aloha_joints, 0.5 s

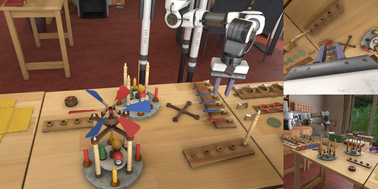R joints -57 99 79 89 81 101 -27, 775 108 230, 0 0 -100, -12 -99 0, 30. Torso joints 655. Base. Camera 1451 -190 703, -80 2 -59, -1 100 5
[-0.989, 1.731, 1.380, 1.553, 1.410, 1.760, -0.473, 0.27, 0.655, 0.000, 0.000, 0.000]

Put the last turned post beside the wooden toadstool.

[-0.977, 1.728, 1.424, 1.220, 1.477, 1.757, -0.118, 0.27, 0.655, 0.000, 0.000, 0.000]
